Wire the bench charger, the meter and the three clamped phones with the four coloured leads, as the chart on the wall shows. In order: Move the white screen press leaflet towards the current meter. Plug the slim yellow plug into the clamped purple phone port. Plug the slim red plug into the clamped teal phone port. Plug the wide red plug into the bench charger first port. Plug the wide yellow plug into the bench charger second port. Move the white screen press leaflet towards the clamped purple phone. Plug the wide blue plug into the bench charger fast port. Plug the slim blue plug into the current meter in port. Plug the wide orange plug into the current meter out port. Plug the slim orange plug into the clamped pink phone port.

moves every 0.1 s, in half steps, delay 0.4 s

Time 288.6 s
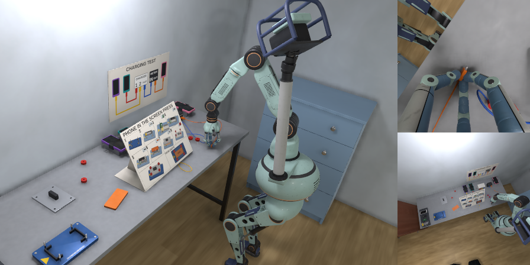C531 R551761661509599496408510538004t500485647i506504645m493504645e588624648

R524462583484580500500
R524464585483582502500
R521466583479580504500
R515472578476578504500
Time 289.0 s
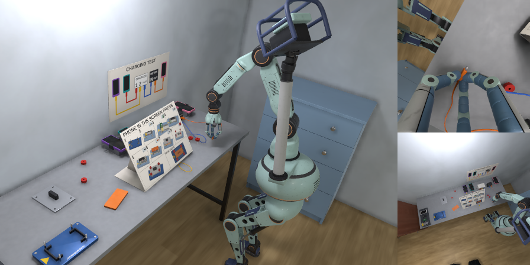C531 R553748667508599489420513558002t500486647i505503644m494503645e598619649

R506484573469574504500
R494498569459570506500
R484510569451568507500
R477518571447564512500i484488488m516486487
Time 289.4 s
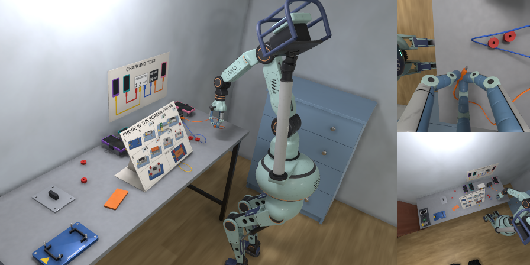C531 R558740685494596473468523592002t500486647i505503644m494503645e604619657

R473524573444560517500
R469526575441556522500
R466526578440552527500
R468528582440548531500
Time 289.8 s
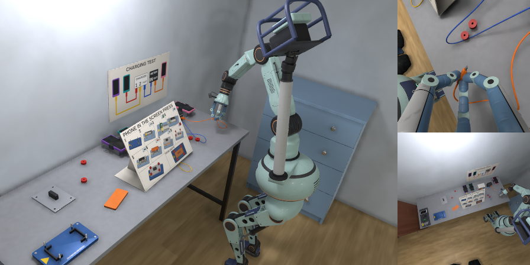C531 R555740700470583453515553584002t500486647i505503644m494503645e602630676

R475530580441544535500
R482534578446540536500i485487488
R485542564461530530500
R481548546478516518500
